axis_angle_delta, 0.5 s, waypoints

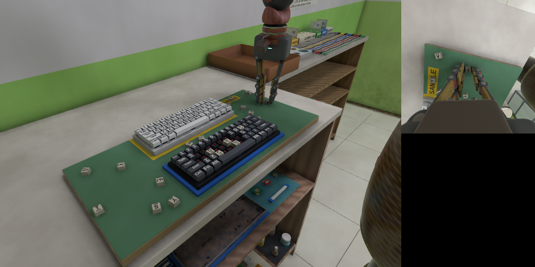R 530 62 45, 0 0 -100, -90 -44 0, 22. Camera 45 595 364, 72 -43 -54, -53 -85 -3

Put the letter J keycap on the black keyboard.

position: 0.0 0.1 0.2; rotation: -0.10 0.13 0.99 0.5; gripper: 1.3
